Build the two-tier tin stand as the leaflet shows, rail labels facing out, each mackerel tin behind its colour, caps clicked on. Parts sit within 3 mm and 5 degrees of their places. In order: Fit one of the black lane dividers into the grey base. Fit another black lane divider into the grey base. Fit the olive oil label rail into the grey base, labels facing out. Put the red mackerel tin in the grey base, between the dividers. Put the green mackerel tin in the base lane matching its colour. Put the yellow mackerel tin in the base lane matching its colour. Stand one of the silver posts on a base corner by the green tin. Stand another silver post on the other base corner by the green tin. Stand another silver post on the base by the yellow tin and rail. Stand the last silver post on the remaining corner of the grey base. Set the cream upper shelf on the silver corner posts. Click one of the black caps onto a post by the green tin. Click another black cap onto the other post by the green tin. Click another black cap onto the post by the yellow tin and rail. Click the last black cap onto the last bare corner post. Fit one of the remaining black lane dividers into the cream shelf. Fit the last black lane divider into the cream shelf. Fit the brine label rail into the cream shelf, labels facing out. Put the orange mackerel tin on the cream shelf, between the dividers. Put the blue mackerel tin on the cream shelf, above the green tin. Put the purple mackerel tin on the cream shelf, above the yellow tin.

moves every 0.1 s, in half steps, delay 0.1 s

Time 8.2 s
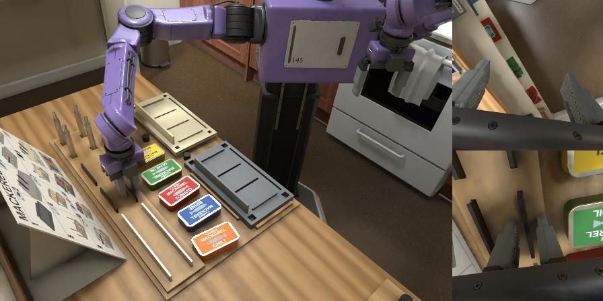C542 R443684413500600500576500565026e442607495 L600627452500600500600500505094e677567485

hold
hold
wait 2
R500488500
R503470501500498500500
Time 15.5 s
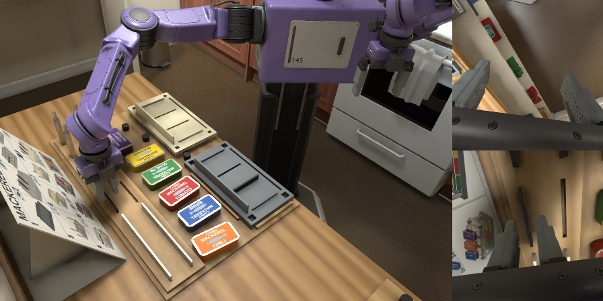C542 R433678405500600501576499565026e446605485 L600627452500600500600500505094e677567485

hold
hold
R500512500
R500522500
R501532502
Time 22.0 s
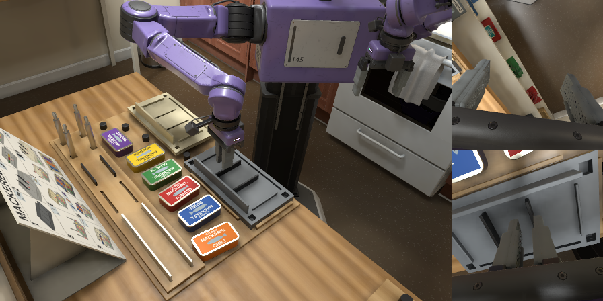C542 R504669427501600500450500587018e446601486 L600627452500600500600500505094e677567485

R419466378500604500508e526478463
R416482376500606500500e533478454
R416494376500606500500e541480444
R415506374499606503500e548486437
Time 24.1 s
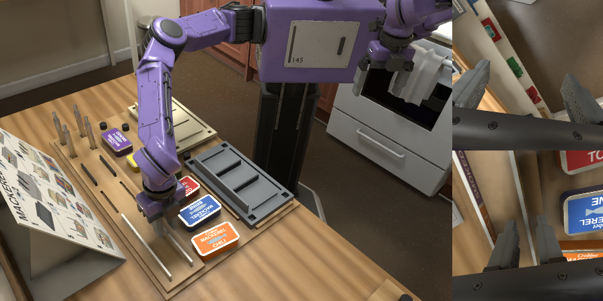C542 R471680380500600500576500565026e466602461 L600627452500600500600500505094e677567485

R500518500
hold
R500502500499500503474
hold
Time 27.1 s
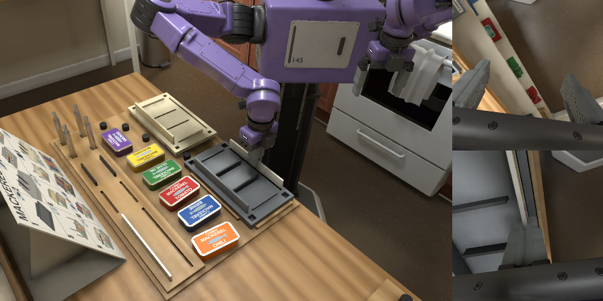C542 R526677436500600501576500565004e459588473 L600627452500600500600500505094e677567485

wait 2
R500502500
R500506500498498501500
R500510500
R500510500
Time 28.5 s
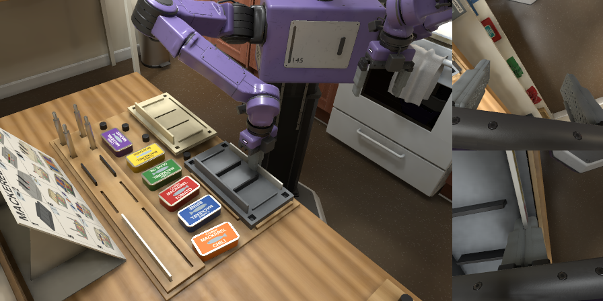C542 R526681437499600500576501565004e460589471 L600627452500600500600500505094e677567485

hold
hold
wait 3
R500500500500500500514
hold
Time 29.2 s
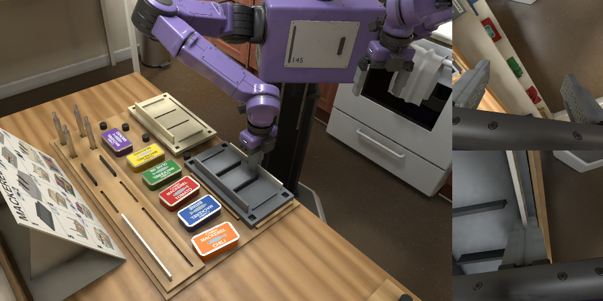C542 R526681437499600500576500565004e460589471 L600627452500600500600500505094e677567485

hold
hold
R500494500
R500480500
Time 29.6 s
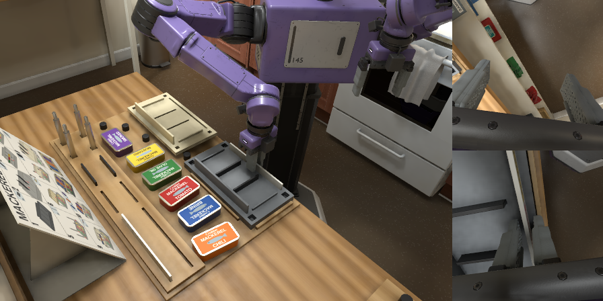C542 R526681437500600500576500565018e460589471 L600627452500600500600500505094e677567485

R497464499500502500500
R490448495500510500500
R474442488500524500500
R445444473500548500500
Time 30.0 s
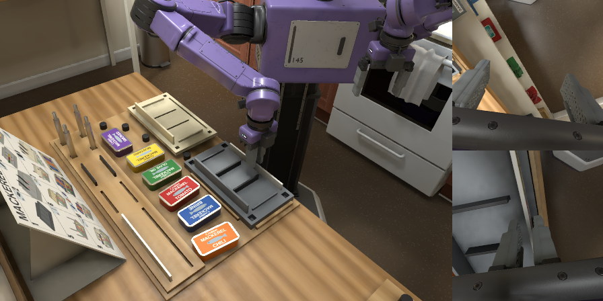C542 R525675436500600500578500563018e459587473 L600627452500600500600500505094e677567485

R417454457500570500500e460502553
R396466447500588500500e458512554
R386478442500596500540e462516549
R382490439500602500540e469516541
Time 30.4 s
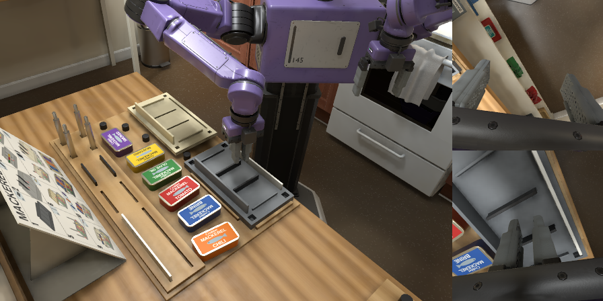C542 R513668430500600500595500531018e454586481 L600627452500600500600500505094e677567485

R382498439500602500540
R380508440500604500521
R381516442500602500500
R384528443500600500500e495512503
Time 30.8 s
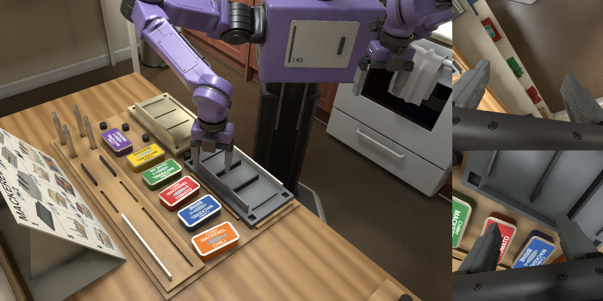C542 R495668421500600500597500476072e449588487 L600627452500600500600500505094e677567485

R395536445500590500500e500512493
R420544458501568502500e503512486
R447542472499544503500
R473530486499524503500
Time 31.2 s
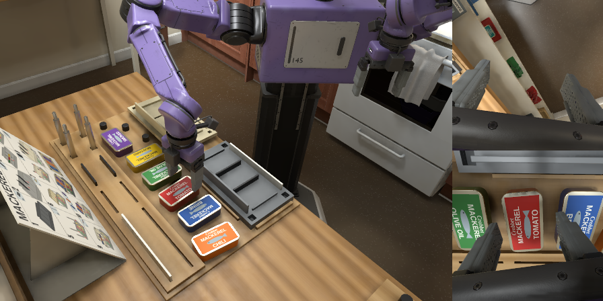C542 R479673413501600501576500435072e449590487 L600627452500600500600500505094e677567486

hold
hold
hold
hold
R500512500
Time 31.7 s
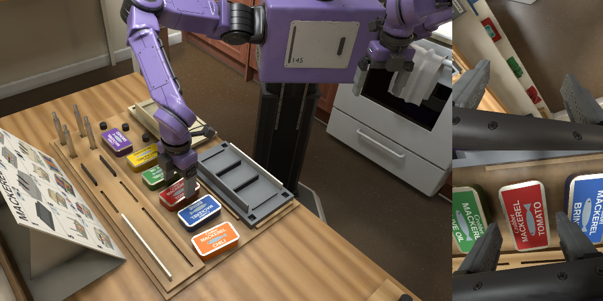C542 R477676412500600500571500430072e449591485 L600627452500600500600500505094e677567486

R500524500
R500534500499498498500
R500536500
R500526500
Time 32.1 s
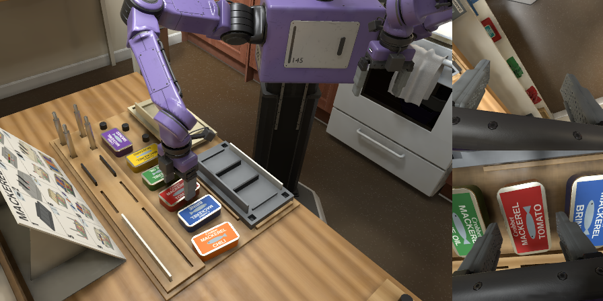C542 R477679412500600500572500430072e450591484 L600627452500600500600500505094e677567485

hold
hold
R500502500500500500481
hold
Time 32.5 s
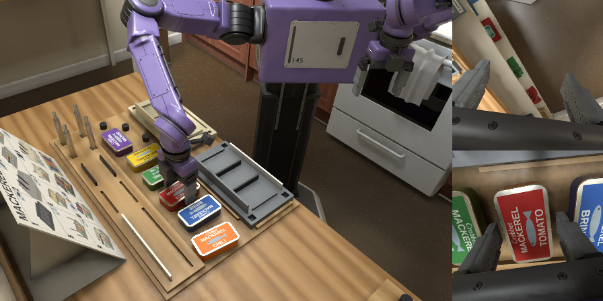C542 R477682412501600500572499431072e450592484 L600627452500600500600500505094e677567485

R500500500
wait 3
R500480500
R503458501500492500500
R513428506500468500500e492488521
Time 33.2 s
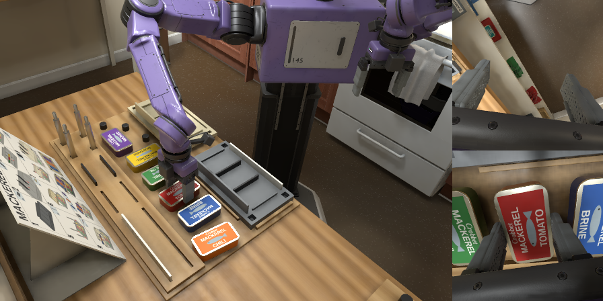C542 R477682412501600500572500431058e450592484 L600627452500600500600500505094e677567486

R526410512500440500500e490490525
R538410516501416502500e490494522
R545424519501402502500
R548444520501394502500
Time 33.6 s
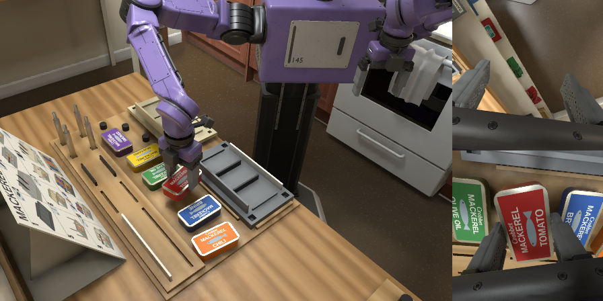C542 R480670413501600500587499450058e448591487 L600627452500600500600500505094e677567485

R548458520500390500500
R547466518500390500500
R548472520500388500500
R548478520500390500500e501506494
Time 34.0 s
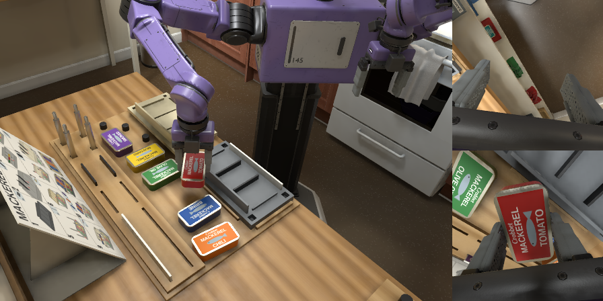C542 R487662416500600500600500506058e448590488 L600627452500600500600500505094e677567485

R549484519500390500500e500508493
R549488519500390500500e501510490
R548492520500390500500
R548496520500388500500
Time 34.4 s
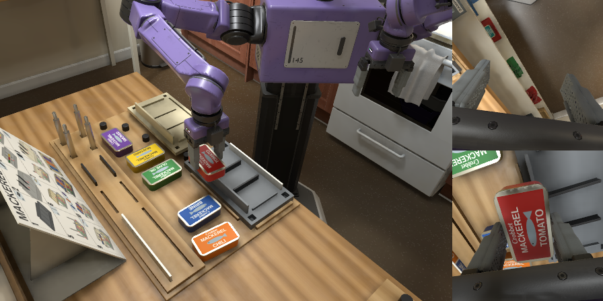C542 R494659419500600500579500562058e448591487 L600627452500600500600500505094e677567485

R548498520500388500500
R548502520500388500500
R548506520500390500500e507506484
R548514520500390500500e507512481
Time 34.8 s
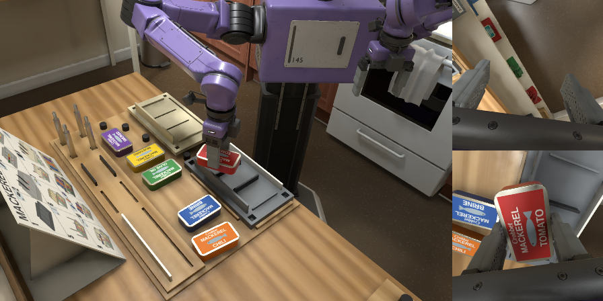C542 R502659422500600500529500596058e449591485 L600627452500600500600500505094e677567485

R548518520500390500500e508514479
R548528520500392500500e509518476
R545538519500398500500e510516475
R537548514500418500500
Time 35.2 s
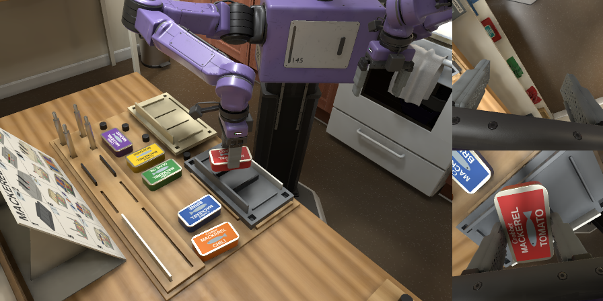C542 R509662425499600500470500596058e450593482 L600627452500600500600500505094e677567485

R525550510500440500500
R515538505499466498500
hold
hold
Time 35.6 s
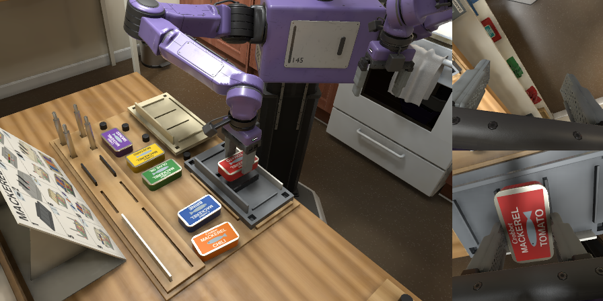C542 R514669426499600500437500578058e452596479 L600627452500600500600500505094e677567485

hold
hold
R501510502
R498520501503500501500
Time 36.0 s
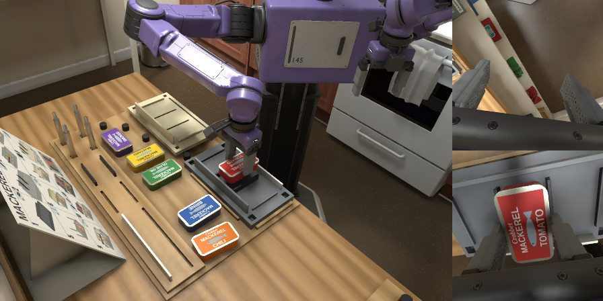C542 R515670426500600500435500576058e451596479 L600627452500600500600500505094e677567485

R498530501
R498534501
R500530500
R500524500498500501510
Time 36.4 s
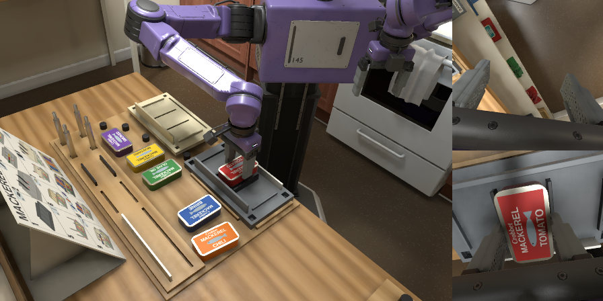C542 R514674427500600501435499576058e452597478 L600627452500600500600500505094e677567485

R501514502500500500503
hold
hold
hold
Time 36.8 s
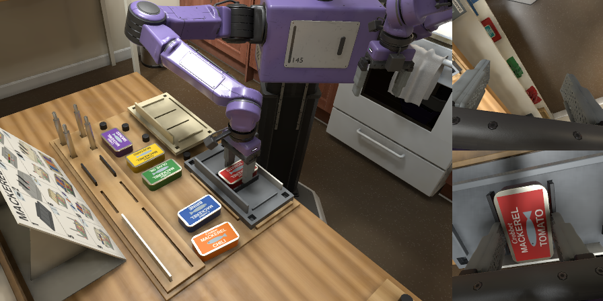C542 R514677427500600501435499576061e452598477 L600627452500600500600500505094e677567485

hold
R500500500
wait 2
R500486500
R497470499
R484452501
R463444502
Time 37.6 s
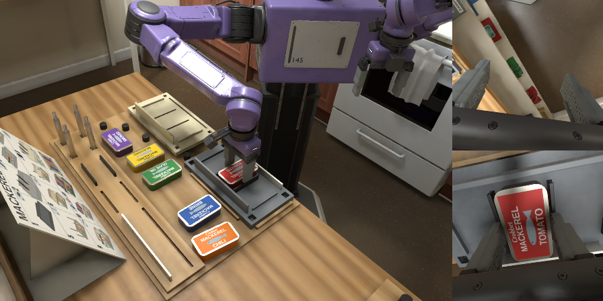C542 R514676427500600501435499576061e452597477 L600627452500600500600500505094e677567485

R427448503
R392460504e449538581
R366476504500500500500
R352490505498500501511
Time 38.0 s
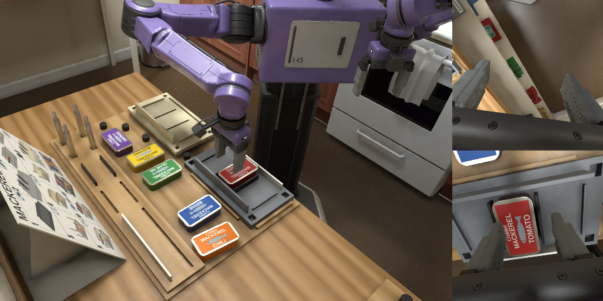C542 R506668427500600501435499576061e447598485 L600627452500600500600500505094e677567485

R347504504
R348516505
R355530506
R367542505
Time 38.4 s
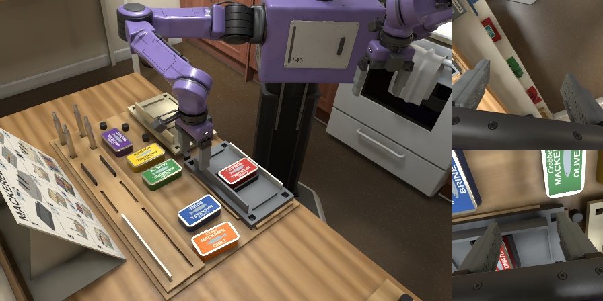C542 R482667428500600500435500576072e440608500 L600627452500600500600500505094e677567485

R399550504
R431548503
R465536501
hold
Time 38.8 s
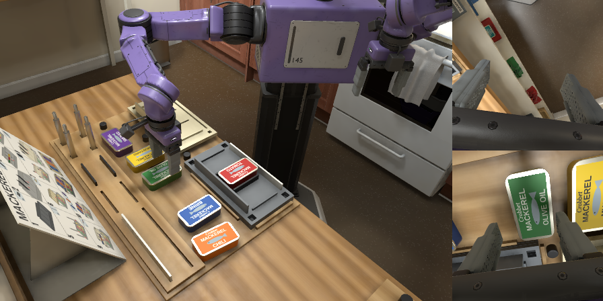C542 R465674429500600500435500576072e439615508 L600627452500600500600500505094e677567486

R496508500
hold
hold
hold
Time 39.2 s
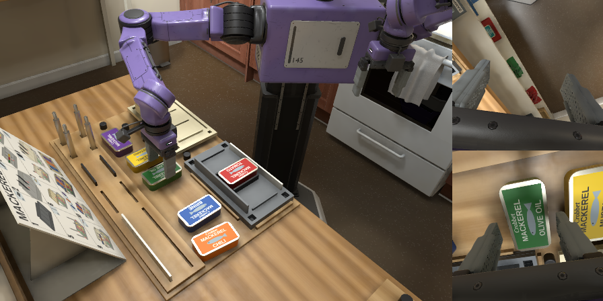C542 R463676429500600500435500576072e439615509 L600627452500600500600500505094e677567486

R500512500
R500524500
R500532500
R498534501
R497524499
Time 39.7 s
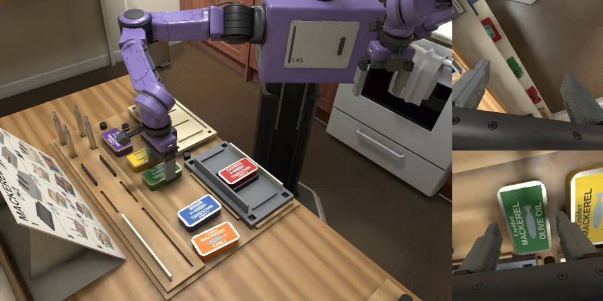C542 R463679429500600500435500576072e439615508 L600627452500600500600500505094e677567485

hold
hold
R500502500499500498481
hold
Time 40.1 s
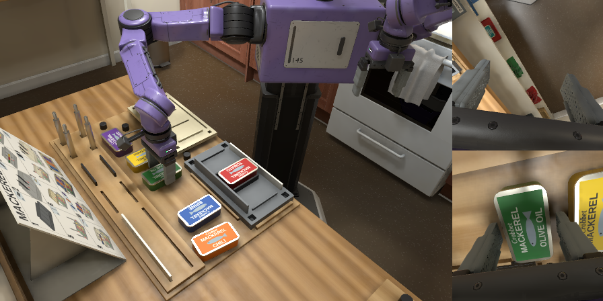C542 R463682429500600500435500576072e439615508 L600627452500600500600500505094e677567485

hold
R500500500
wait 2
R502482499
R506462499
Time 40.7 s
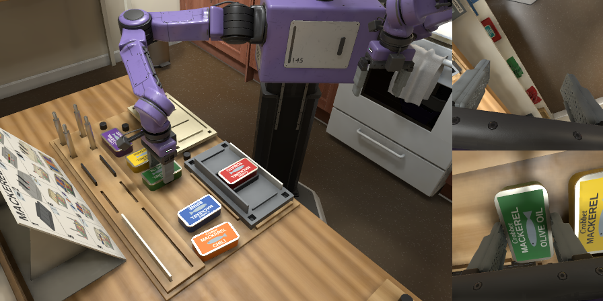C542 R463682429500600500435500576058e439615508 L600627452500600500600500505094e677567485

R525430494
R549408491
R581400483
R609408475
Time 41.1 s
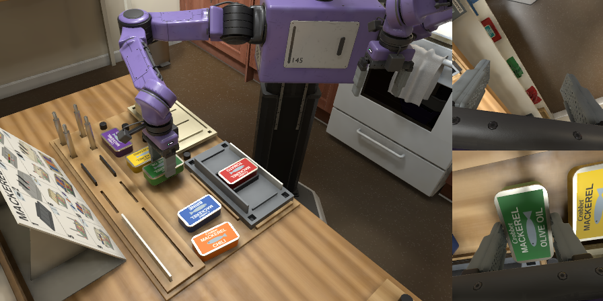C542 R465674428501600499435501576058e439614508 L600627452500600500600500505094e677567485

R631428468
R644446467
R650464465e550424396
R655480465500500500500e559430395
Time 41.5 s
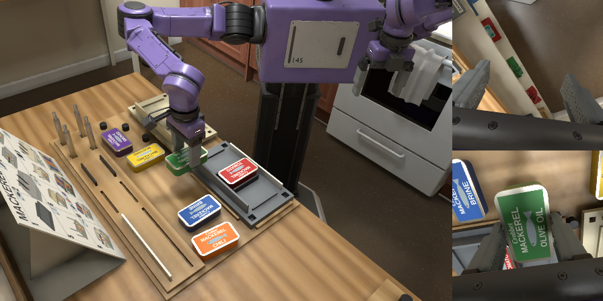C542 R483661423500600500435500576058e442604496 L600627452500600500600500505094e677567485

R658496465e572438392
R658512465e582448393
R649532466e586466397
R634550469
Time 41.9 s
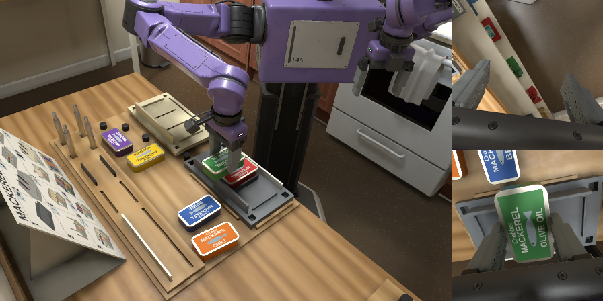C542 R507659417499600500435499576058e452593479 L600627452500600500600500505094e677567485

R598558476
R563556484
R531540493
hold
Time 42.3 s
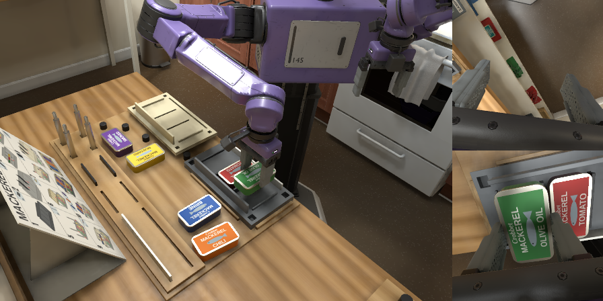C542 R525667413499600500435499576058e464591466 L600627452500600500600500505094e677567485

hold
hold
hold
R500510500
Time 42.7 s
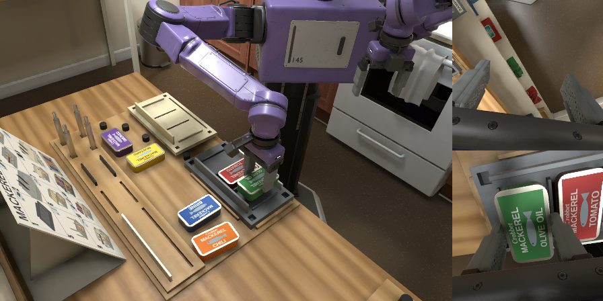C542 R526670412500600500435500576058e465592465 L600627452500600500600500505094e677567485

R500520500
R500532500
R500536500
R502532499
